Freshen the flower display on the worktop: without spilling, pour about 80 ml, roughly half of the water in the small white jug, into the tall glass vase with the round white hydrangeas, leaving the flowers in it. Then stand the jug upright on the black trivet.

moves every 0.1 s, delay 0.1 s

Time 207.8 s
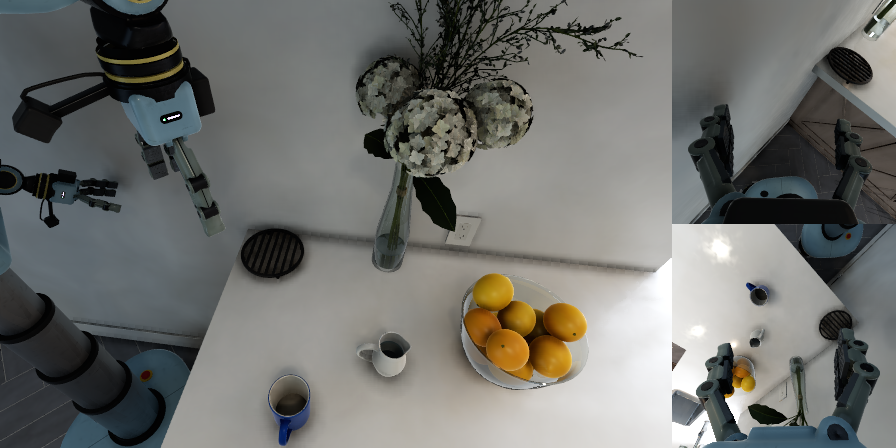C545 R460570330501600501437500578104e405504272 L356667434577554535552479417104e256632357

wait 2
R502500498500498499500
R507501496501495498500
R512503493501492497500
R516504491502489497500
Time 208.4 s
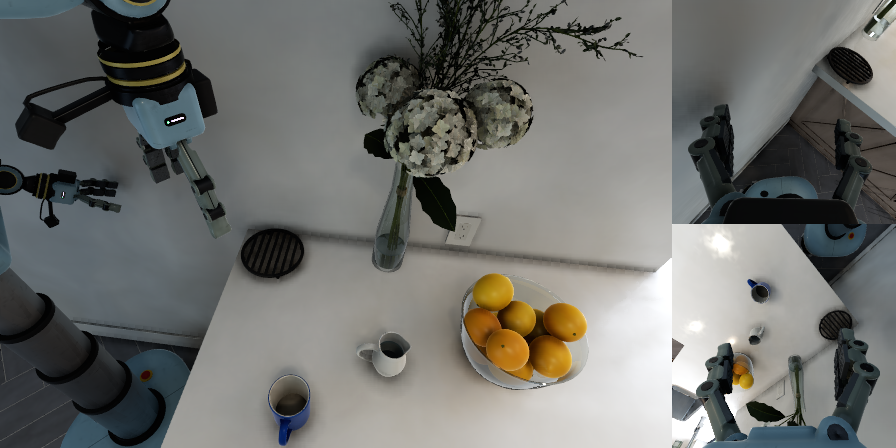C545 R462571328503600502432501574104e407506270 L356668434577554535552479417104e256632357

R520505489502486495500
R525507486502483493500
R528510484501481492500
R532513483500479491500
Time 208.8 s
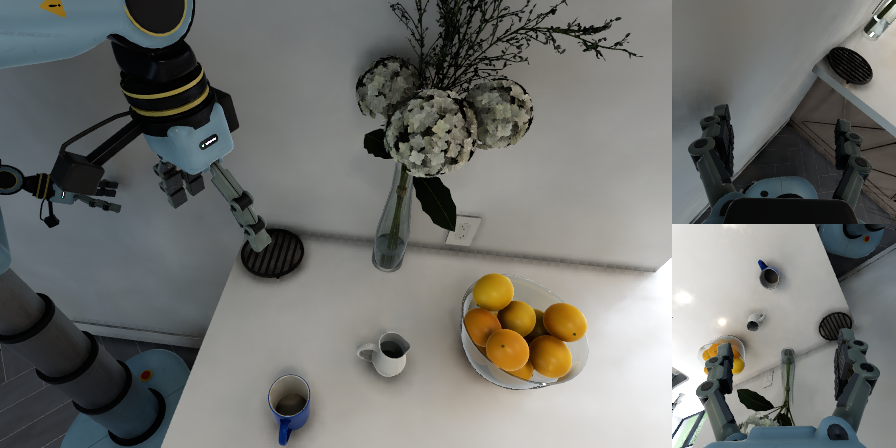C545 R473574323511599507417505555104e412516262 L356668434577554535552479417104e256632357

R536516482500477490500
R538519481499476489500
R539523481498475487500
R540527482497474486500
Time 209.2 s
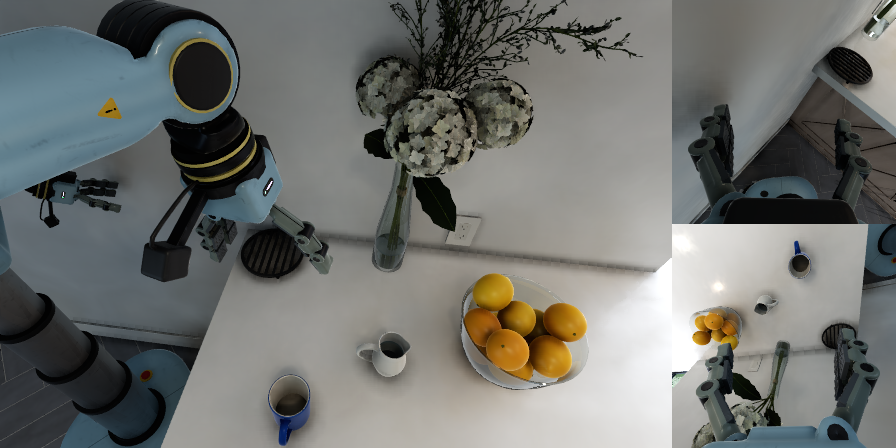C545 R489582315523597512405520523104e419533253 L356667434577554535552479417104e256632357

R540531483495473486500
R540536485493473486500
R539540488491474486500
R537543491490475486500e513565501
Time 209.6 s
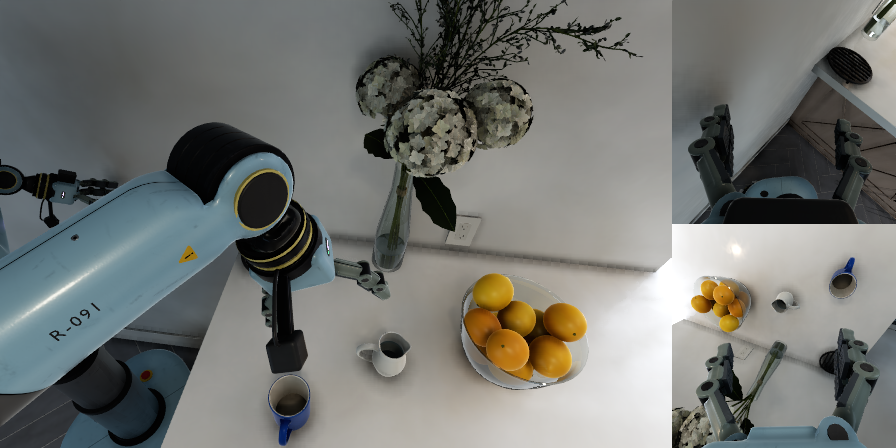C545 R506597309536592516409538483104e426558249 L356667434577554535552479417104e256632357

R533546494488475487500e512571506
R530549499487476488500
R527551504486476488500
R522552509485477489500
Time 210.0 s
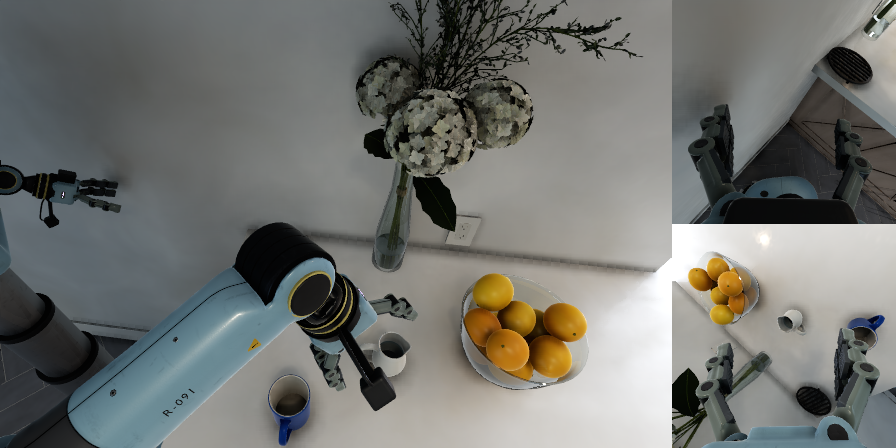C545 R519618308546587515430546445104e430587254 L356667434577554535552479417104e256631357

R517551513484478491500
R513549518483478493500
R509548521483479494500
R505545524484480494500
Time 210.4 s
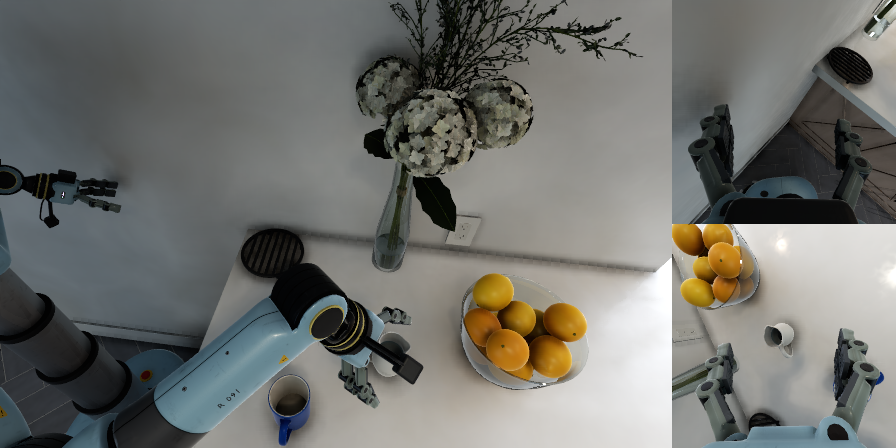C545 R525639315551585511458536417104e430610267 L356667434577554535552479417104e256631357

R501541526484481495500
R498536527485482496500
R497532527486484497500
R496527526488485498500
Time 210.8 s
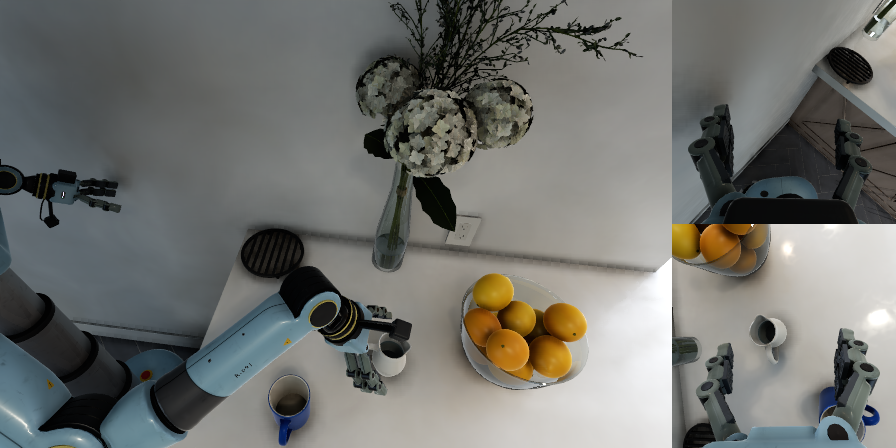C545 R525655326554584506484518403104e428625282 L356667434577554535552479417104e256631357

R495523524489487499500
R495518521491489499500
R495514518492491499500
R496510514494494500500
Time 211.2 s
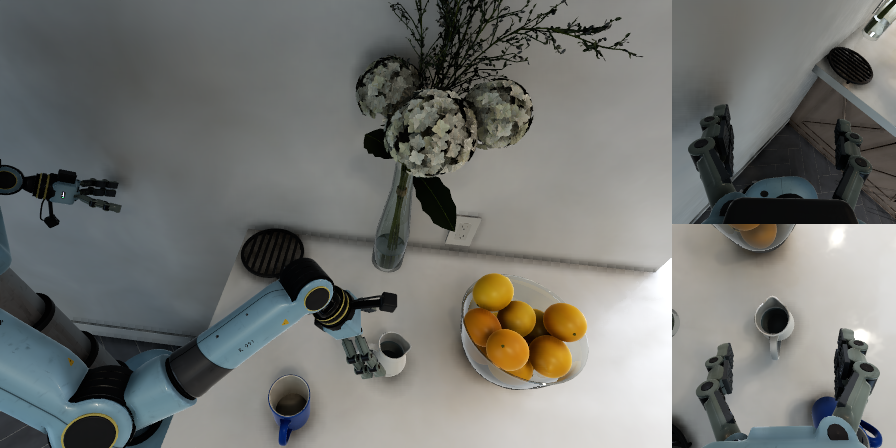C545 R523664335554584503501503400104e425632292 L356668434577554535552479418104e256631357

R497506509497496500500
R499502504499498500500
R499501501
R499500500500500500500
